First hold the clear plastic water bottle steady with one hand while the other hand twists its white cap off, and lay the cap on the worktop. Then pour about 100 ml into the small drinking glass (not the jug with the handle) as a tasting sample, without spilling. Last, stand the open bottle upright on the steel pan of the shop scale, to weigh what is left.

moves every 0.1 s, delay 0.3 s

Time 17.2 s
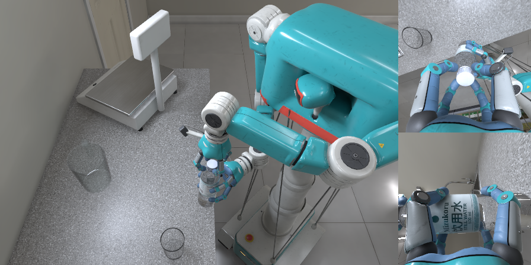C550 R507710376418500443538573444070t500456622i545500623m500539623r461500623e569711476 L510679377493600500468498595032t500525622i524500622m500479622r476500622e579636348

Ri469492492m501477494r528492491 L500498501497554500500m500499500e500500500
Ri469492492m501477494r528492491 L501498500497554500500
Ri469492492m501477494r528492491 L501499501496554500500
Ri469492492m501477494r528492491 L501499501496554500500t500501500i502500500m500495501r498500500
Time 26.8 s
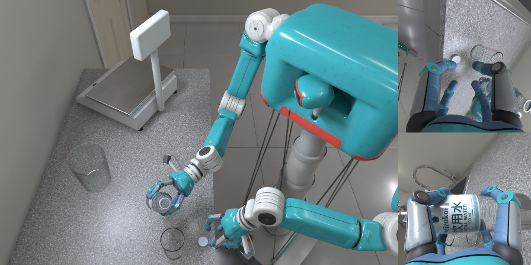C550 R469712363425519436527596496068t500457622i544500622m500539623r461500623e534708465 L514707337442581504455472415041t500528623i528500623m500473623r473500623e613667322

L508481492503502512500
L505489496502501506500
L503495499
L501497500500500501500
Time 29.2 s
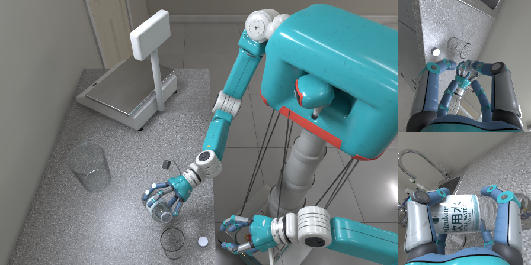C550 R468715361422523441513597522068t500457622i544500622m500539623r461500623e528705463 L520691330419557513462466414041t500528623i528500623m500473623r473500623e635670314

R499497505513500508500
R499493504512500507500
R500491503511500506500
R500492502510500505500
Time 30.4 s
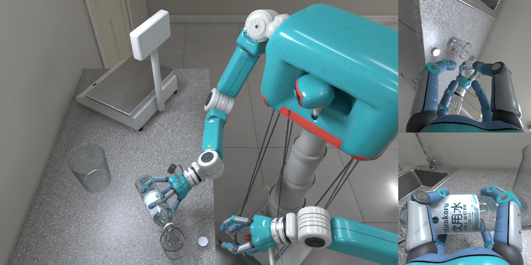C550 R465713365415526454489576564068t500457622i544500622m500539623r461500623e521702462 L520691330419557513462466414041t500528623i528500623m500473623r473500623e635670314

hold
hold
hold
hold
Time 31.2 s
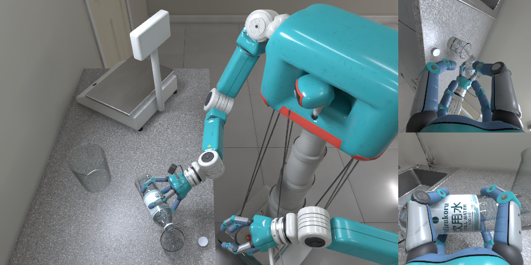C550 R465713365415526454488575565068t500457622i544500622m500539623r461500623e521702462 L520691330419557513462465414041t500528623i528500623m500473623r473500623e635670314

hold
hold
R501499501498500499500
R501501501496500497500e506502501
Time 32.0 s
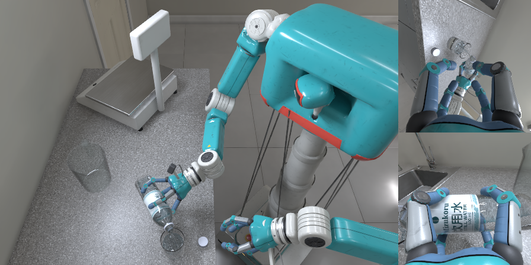C550 R465714365416527453490578561068t500457622i544500622m500539623r461500623e522702462 L520691330419557513462465414041t500528623i528500623m500473623r473500623e635670314

R504502497484500490500
R504497496484500491500
R504492494484500491500
R505490494485500491500
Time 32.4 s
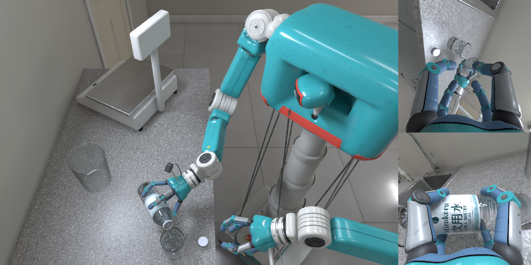C550 R466717364419526447501590543068t500457622i544500622m500539623r461500623e525704463 L520691330419557513462466414041t500528623i528500623m500473623r473500623e635670314

R503490497487500493500
R501492501490500495500
R501494502495500497500
hold
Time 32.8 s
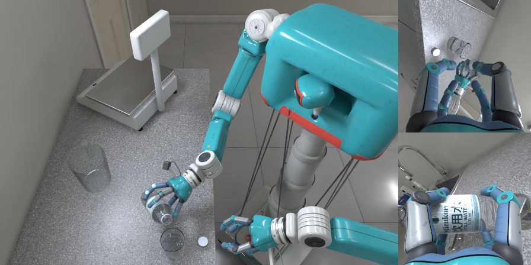C550 R468715361423523441514597521068t500457622i544500622m500539623r461500623e528705462 L520691330419557513462466414041t500528623i528500623m500473623r473500623e635670314

R501498501500500500500
hold
hold
hold
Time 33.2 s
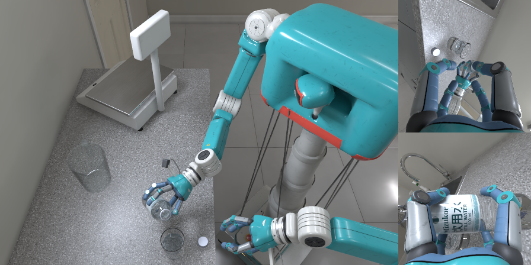C550 R468714361424522440517597514068t500457622i544500622m500539623r461500623e529705463 L520691330419557513462465414041t500528623i528500623m500473623r473500623e635670314

hold
hold
hold
hold
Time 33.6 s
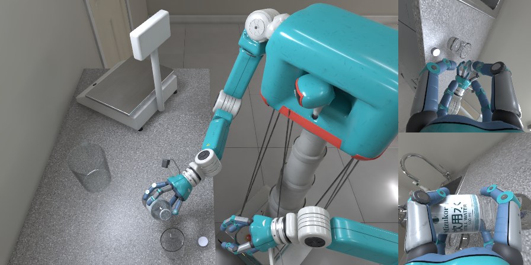C550 R468714361424522439517597514068t500457622i544500622m500539623r461500623e529705463 L520691330419557513462465414041t500528623i528500623m500473623r473500623e635670314

hold
hold
hold
hold
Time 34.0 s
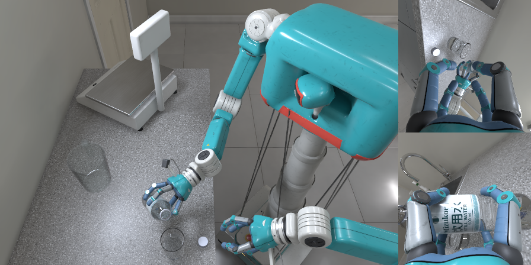C550 R468714361424522440517597514068t500457622i544500622m500539623r461500623e529705463 L520691330419557513462465414041t500528623i528500623m500473623r473500623e635670314

hold
hold
hold
hold
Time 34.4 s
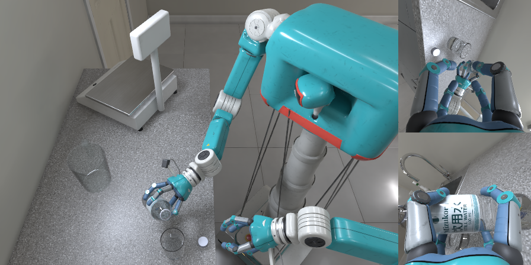C550 R468714361424522440517597514068t500457622i544500622m500539623r461500623e529705463 L520691330419557513462465414041t500528623i528500623m500473623r473500623e635670314

hold
hold
hold
R499495505499502500500
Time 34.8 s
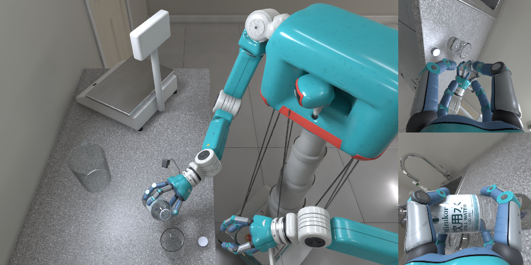C550 R468714361424522440517597514068t500457622i544500622m500539623r461500623e529705463 L520691330419557513462465414041t500528623i528500623m500473623r473500623e635670314

R496491510498504501500
R493486518497506501500
R490482525496509502500
R486478533494512503500
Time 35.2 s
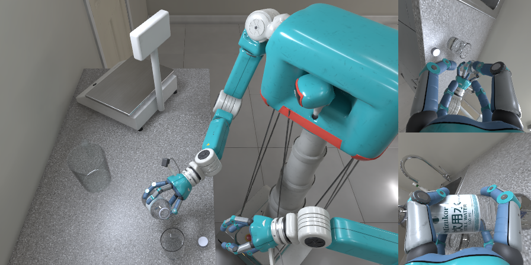C550 R467713363422522441518598512068t500457622i544500622m500539623r461500623e529705463 L520691330419557513462466414041t500528623i528500623m500473623r473500623e635670314

R484474538493514503500
R482473541493515503500e510505509
R482474542492515503500
R482475542492516503500
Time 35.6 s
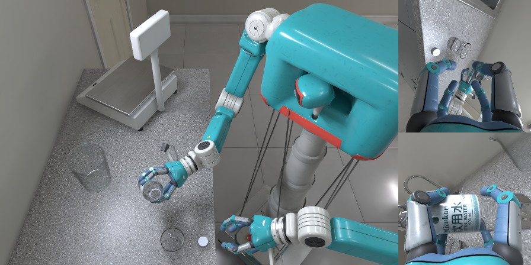C550 R461705375414515452516599502068t500457622i544500622m500539623r461500623e531707467 L520691330419557513462466414041t500528623i528500623m500473623r473500623e635670314

R482475542492516503500
R482477542492516503500
R481478542492516503500
R481479542492516503500
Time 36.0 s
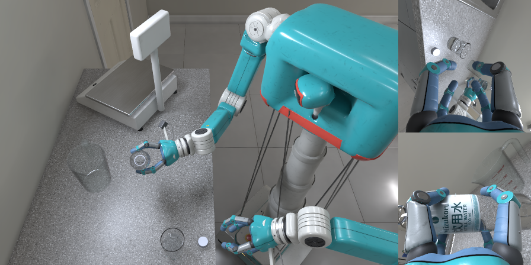C550 R453694393404506472510599487068t500457622i544500622m500539623r461500623e535709471 L520691330419557513462466414041t500528623i528500623m500473623r473500623e635670314

R481481543492516503500
R481483543492516503500
R481485542492516503500
R481488542492516503500
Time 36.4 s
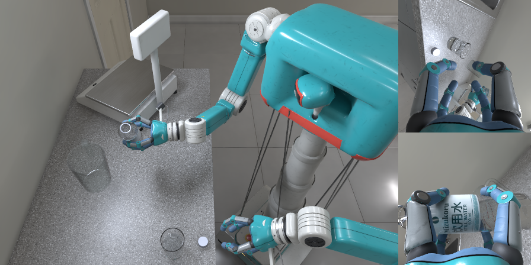C550 R444685412400500495501596474068t500457622i544500622m500539623r461500623e535709473 L520691330419557513462465414041t500528623i528500623m500473623r473500623e635670314

R481490543493516503500
R481492543493516503500
R480493542492516503500
R480495542492516503500
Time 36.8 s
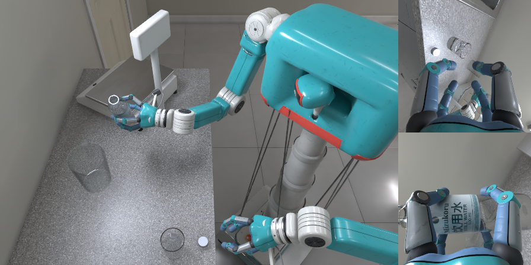C550 R435680432402496520489592463068t500457622i544500622m500539623r461500623e533708472 L520691330419557513462465414041t500528623i528500623m500473623r473500623e635670314

R481497542492516503500
R481499543492516503500
R481500543492515503500
R481501542492516503500
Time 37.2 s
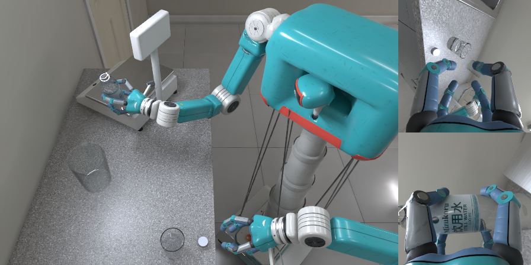C550 R426678451410496544475586457068t500457622i544500622m500539623r461500623e527706472 L520691330419557513462465414041t500528623i528500623m500473623r473500623e635670314

R480502542492516503500
R480504541492515503500
R482505540492515503500
R485506535493513502500
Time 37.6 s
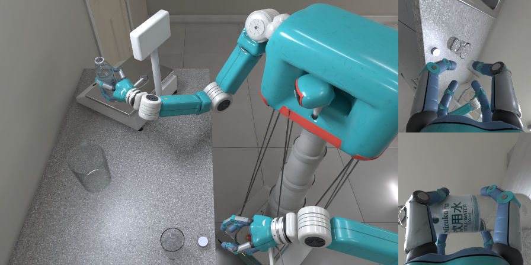C550 R418679470424498565460579454068t500457622i544500622m500539623r462500623e520703471 L520691330419557513462465414041t500528623i528500623m500473623r473500623e635670314

R488507527495510501500
R492509518497506501500
R496510511498504501500
R499509506
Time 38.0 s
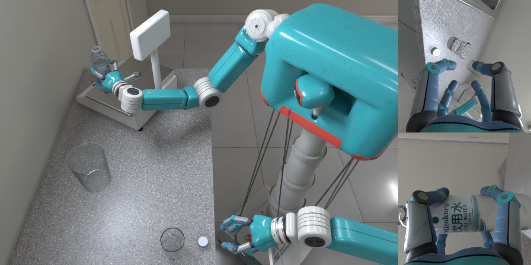C550 R410683487439504579447572456068t500457622i544500622m500539623r462500623e510697471 L520691330419557513462465414041t500528623i528500623m500473623r473500623e635670314

R500507502
R501505500
R501503500
hold
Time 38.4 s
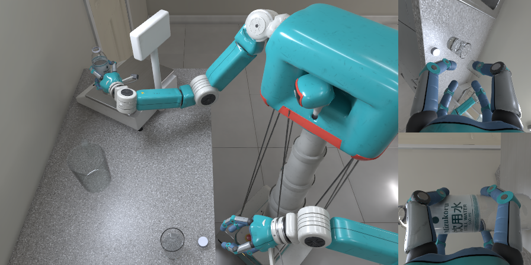C550 R408688492443505582444571457068t500457622i544500622m500539623r462500623e507695472 L520691330419557513462465414041t500528623i528500623m500473623r473500623e635670314

hold
hold
R501500500t500513498i481500497m500482496r519500496
R501498500t500501500i499500500m500499500r501500500
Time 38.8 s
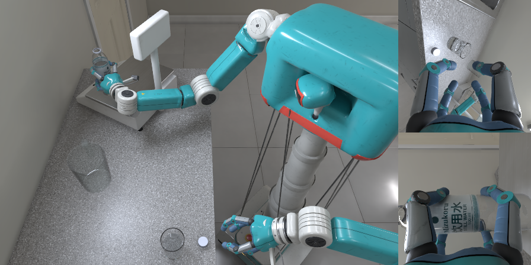C550 R408689491443504582444570457068t500457622i544500622m500539623r462500623e507695472 L521691330419557513462465414041t500528623i528500623m500473623r473500623e635670314

Rt500499500i501500500m500501500r499500500
Rt500498500i502500500m500502500r498500500
Rt500497500i502500500m500503500r498500500
R501498500t500493500i506500500m500510500r490500500
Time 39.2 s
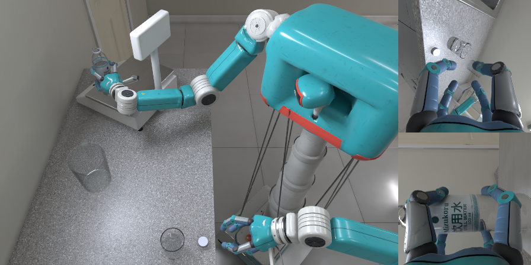C550 R408688491443505582444571457072t500455622i546500623m500541623r460500623e507695472 L520691330419557513462465414041t500528623i528500623m500473623r473500623e635670314

R502498498t500484500i516500500m500520499r480500499
R505499494t500481500i519500500m500520499r479500499
R510498487i510500500m500511500r488500500
R516497480t500499500i501500500r496500500
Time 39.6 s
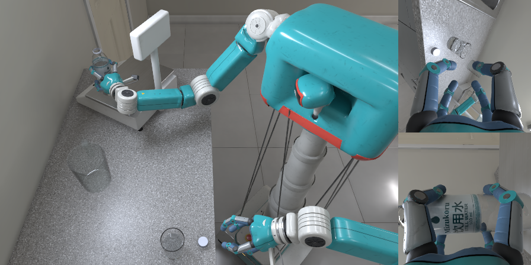C550 R408688491443505582444571457085t500449622i551500623m500548623r453500623e507695472 L520691330419557513462465414041t500528623i528500623m500473623r473500623e635670314

R522494471t500504501i497500500r501500500
R526492465t500505501m500499500r501500500
R526490464
R524489467t500501500
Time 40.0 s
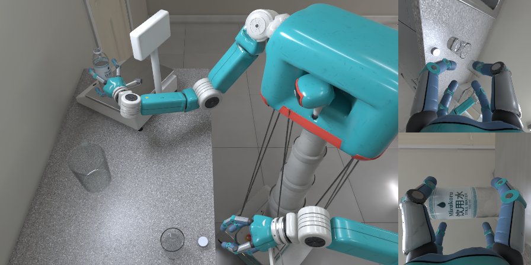C550 R414688484443505582444571457114t500435623i564500623m500562623r437500623e510697469 L520691330419557513462465414041t500528623i528500623m500473623r473500623e635670314

R518491475
R512493485
R506496494
hold
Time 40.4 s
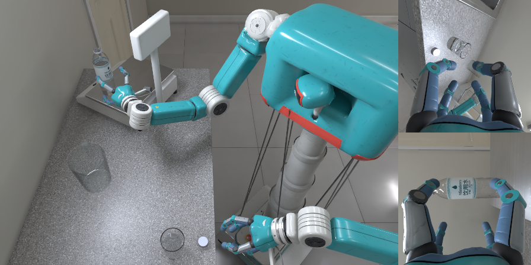C550 R424684468443505582444571457109t500438623i562500623m500561623r438500623e516699461 L520691330419557513462465414041t500528623i528500623m500473623r473500623e635670314

hold
hold
hold
hold
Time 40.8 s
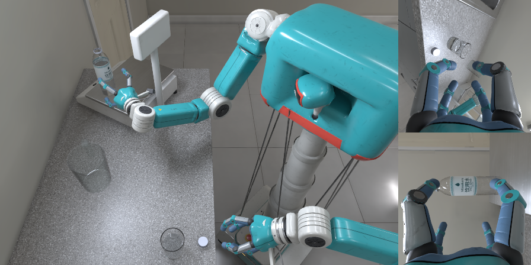C550 R426683466443505582444571457109t500438623i562500623m500561623r438500623e517699459 L520691330419557513462465414041t500528623i528500623m500473623r473500623e635670314

hold
hold
hold
hold
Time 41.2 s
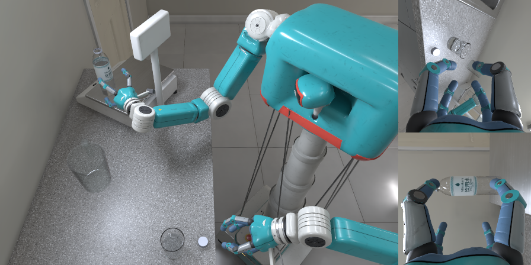C550 R426683466443505582444571457109t500438623i562500623m500561623r438500623e517699459 L520691330419557513462465414041t500528623i528500623m500473623r473500623e635670314

hold
hold
hold
hold
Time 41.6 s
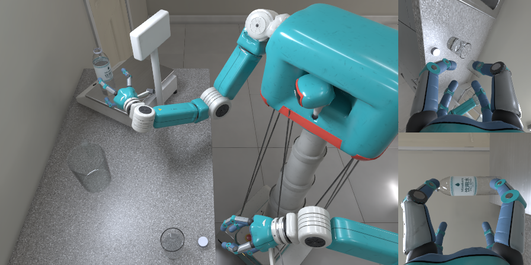C550 R426683466443505582444571457109t500438623i562500623m500561623r438500623e517699459 L520691330419557513462465414041t500528623i528500623m500473623r473500623e635670314

hold
hold
hold
hold
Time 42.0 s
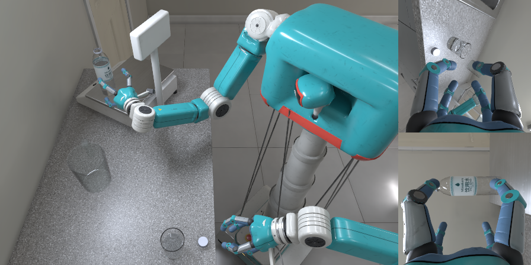C550 R426683466443505582444571457109t500438623i562500623m500561623r438500623e517699459 L520691330419557513462465414041t500528623i528500623m500473623r473500623e635670314

done
